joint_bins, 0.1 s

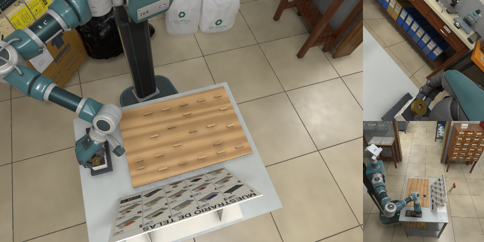R joints 85 74 -107 112 -129 95 -48, 436 -423 79, 1 -1 -100, 2 -100 1, 19, tips 13 29 124, 24 65 126, 6 62 125, -10 40 60, -21 40 55. Torso joints 677. Base. Camera 799 -317 946, -35 25 -90, 53 85 3

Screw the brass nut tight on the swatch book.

123 119 135 112 149 140 157 12 128 128 128 128 128 128 128 128 128 128 128 128 128 129 127 128 128 128 128
